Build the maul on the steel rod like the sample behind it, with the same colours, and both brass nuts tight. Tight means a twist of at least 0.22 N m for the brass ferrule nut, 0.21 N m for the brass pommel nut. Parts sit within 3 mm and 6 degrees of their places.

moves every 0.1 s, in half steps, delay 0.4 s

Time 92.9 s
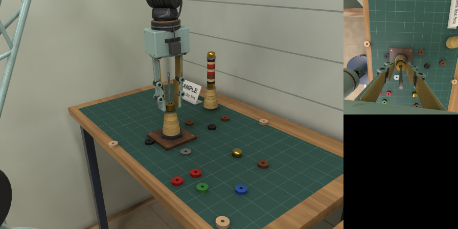C525 R497599499500600500580500560045e453435424

R500500500500420500500
R500500500500422500500
R500500500500422500500
R500500500500420500500
R500500500500420500500
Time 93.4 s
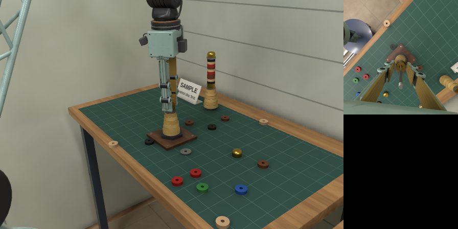C525 R497599499500600500515500599045e453435424

R500500500500428500500
R500500500500458500500
hold
hold
R500500500500502500475
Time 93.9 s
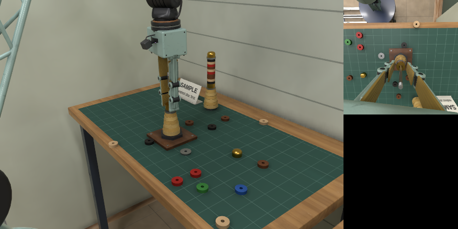C525 R497599499500600500441500581045e453435424

hold
hold
hold
hold
hold
R500500500500508500500
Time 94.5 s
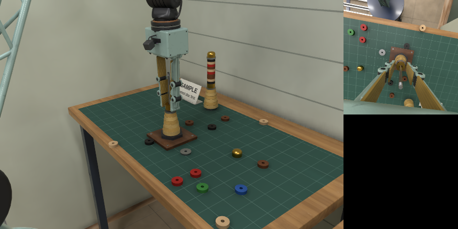C525 R497599499500600500440500580031e453435424

R500500500500536500500
R500502500500566500500
R500502500500578500500
R500502500500580500500
R500502500500580500500
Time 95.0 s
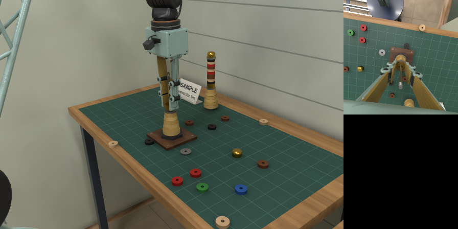C525 R497599499500600500445500583031e453435424

R500502500500580500500
R500502500500580500500
R500502500500578500500
R500502500500578500500
R500502500500580500500
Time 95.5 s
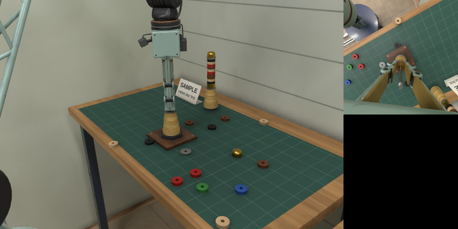C525 R497599499500600500516500599031e453435424

R500502500500580500500
R500502500500580500500
R500502500500580500500
R500502500500580500500
R500502500500580500500
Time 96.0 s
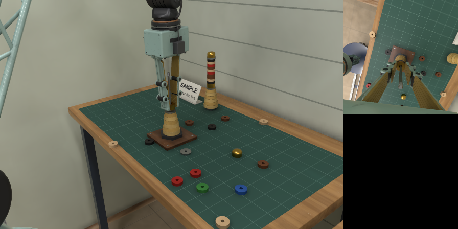C525 R497599499500600500580500560031e453435424

R499502498500580500500
R499502498500578500500
R500502500500578500500
R500502500498580501500
R500502500498580501500
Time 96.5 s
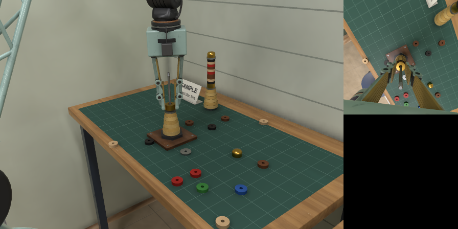C525 R497599499500600500599500487031e453435424

R499502498500580500500
R499502498500580500500
R500502500500580500500
R500502500498580501500
R500502500500578500500
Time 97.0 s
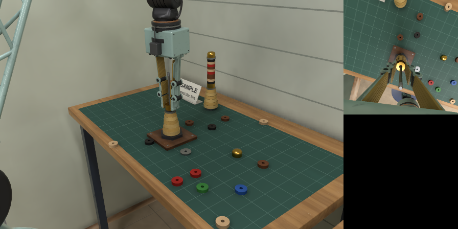C525 R497599499500600500562500422031e453435424

R497502499500578500500
R498502501500580500500
R500502500498580501500
R500502500500580500500
R500502500500580500500
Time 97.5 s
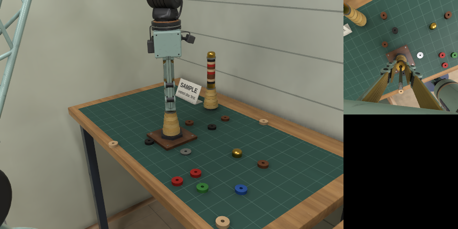C525 R497599499500600500490500400031e453435424

R498502501500578500500
R500502500500580500500
R500502500500580500500
R500502500500580500500
R498502501500580500500
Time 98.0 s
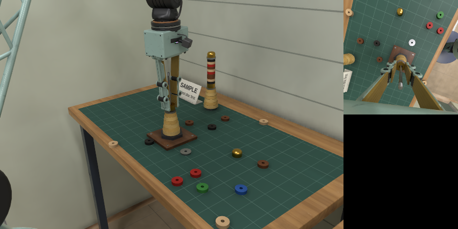C525 R497599499500600500423500436031e453435424

R500502500500564500500
R500502500500532500500
hold
hold
R500500500500498500514
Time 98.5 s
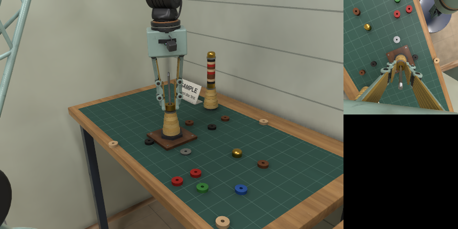C525 R497600499500600500400500506031e453435424

hold
hold
hold
R500500500500496500500
R500500500500470500500
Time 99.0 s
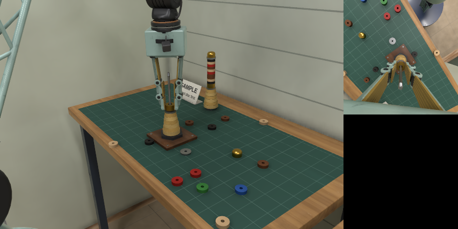C525 R497600499500600500401500513035e453435424

R500500500500438500500
R500500500500422500500
R500500500500420500500
R500500500498420501500
R500500500498420501500
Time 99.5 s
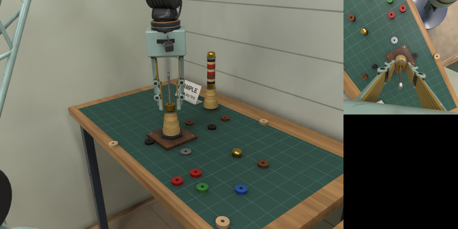C525 R497600499500600500401500489045e453435424

R501500502500420500500
R500500500500422500500
R500500500500422500500
R500500500501420502500
R500500500501420502500
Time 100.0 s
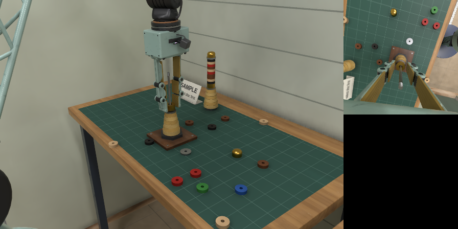C525 R497600499500600500436500423045e453435424

R500500500500420500500
R500500500500420500500
R500500500500422500500
R500500500500422500500
R500500500500420500500
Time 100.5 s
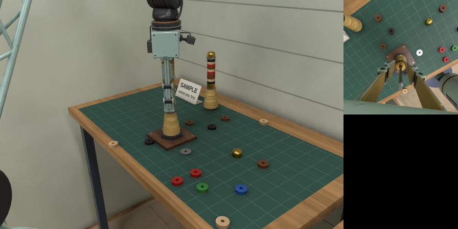C525 R497600499500600500508500400045e453435424

R500500500500420500500
R500500500500420500500
R500500500500420500500
R500500500500422500500
R500500500500422500500
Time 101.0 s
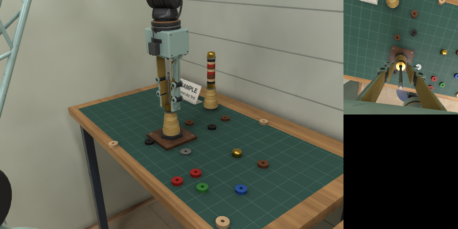C525 R497600499500600500575500434045e453435424

R500500500500420500500
R500500500500420500500
R500500500500420500500
R500500500500420500500
R500500500500422500500
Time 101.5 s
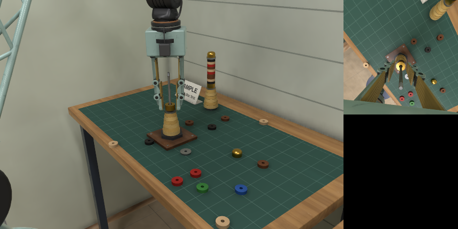C525 R497600499500600500600500505045e453435424

R500500500500422500500
R500500500500420500500
R500500500500420500500
R500500500500420500500
R500500500501420502500
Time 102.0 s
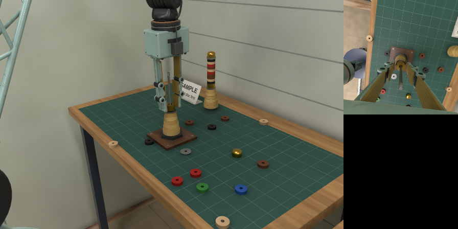C525 R497600499500600500569500573045e453435424

R500500500501422502500
R500500500500422500500
R500500500500420500500
R500500500500420500500
R500500500500432500500
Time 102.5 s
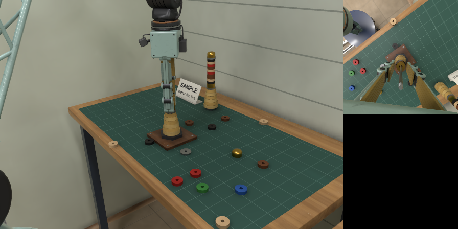C525 R497600499500600500498500600045e453435424

R500500500500462500500
hold
hold
R500500500500500500475
hold
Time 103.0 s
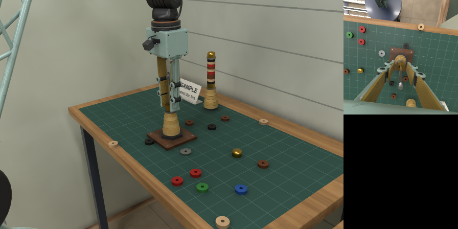C525 R497600499500600500440500580045e453435424

hold
hold
hold
hold
R500500500500512500500
